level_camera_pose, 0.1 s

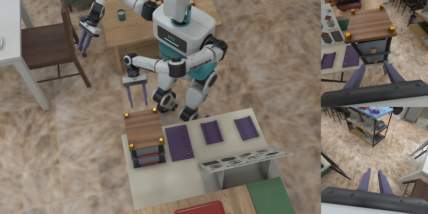R -501 1496 1301, -45 77 -45, -71 0 71, 28. L -168 1623 1005, 12 77 -63, -98 0 -19, 70. Base. Camera 1819, -3 85 52, 100 3 0
R375874575455577455429500571028 L458906501512577437402500481070 B500500500

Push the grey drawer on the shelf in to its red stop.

L456901509513577437402500481071
